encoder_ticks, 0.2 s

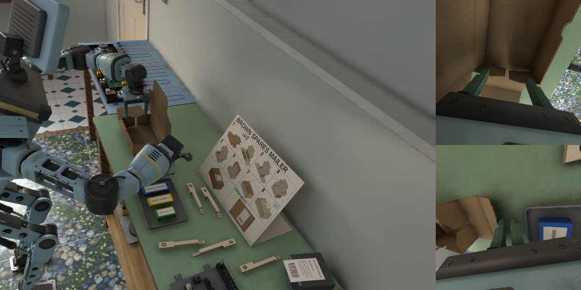R joints 110 51 -76 85 101 -81 33, 580 -272 28, 1 39 -92, -3 -92 -39, 12. L joints 124 19 -87 78 91 -94 -33, 585 86 78, 0 0 -100, -100 3 0, 80. Torso joints 319. Base. Camera 174 -1268 1017, 44 66 -61, 88 -45 14
3298,2627,1182,3011,3195,1131,2426,12,3463,2266,1062,2932,3082,977,1669,80,319,0,0,2048

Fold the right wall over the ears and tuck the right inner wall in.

3320,2631,1178,3005,3249,1140,2416,37,3452,2264,1057,2928,3081,985,1666,81,317,0,0,2048
